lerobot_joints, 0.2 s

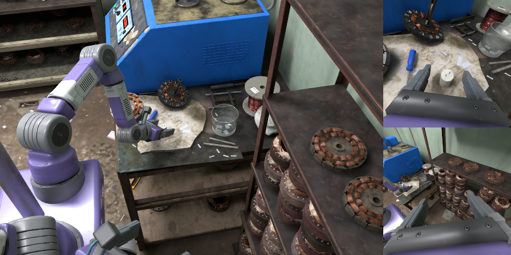R joints -3 -28 -27 100 24 73 99, 309 -331 639, 66 53 -52, 68 -72 13, 94. L joints 59 61 12 121 0 -73 154, 385 468 59, 61 57 -55, 68 -73 0, 77. Torso joints 284. Camera 326 -591 1182, 11 67 -73, 98 -18 -2
{"right_j1.pos": -3.3, "right_j2.pos": -27.7, "right_j3.pos": -27.2, "right_j4.pos": 100.2, "right_j5.pos": 23.7, "right_j6.pos": 73.2, "right_j7.pos": 99.0, "right_grip.pos": 100, "left_j1.pos": 58.7, "left_j2.pos": 61.0, "left_j3.pos": 11.6, "left_j4.pos": 121.5, "left_j5.pos": 0.0, "left_j6.pos": -73.0, "left_j7.pos": 153.9, "left_grip.pos": 82, "t1.pos": 283.7}

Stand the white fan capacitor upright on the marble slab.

{"right_j1.pos": -3.3, "right_j2.pos": -27.7, "right_j3.pos": -27.2, "right_j4.pos": 100.2, "right_j5.pos": 23.7, "right_j6.pos": 73.2, "right_j7.pos": 99.0, "right_grip.pos": 100, "left_j1.pos": 59.0, "left_j2.pos": 59.9, "left_j3.pos": 11.7, "left_j4.pos": 124.9, "left_j5.pos": 0.0, "left_j6.pos": -75.2, "left_j7.pos": 153.9, "left_grip.pos": 100, "t1.pos": 283.7}
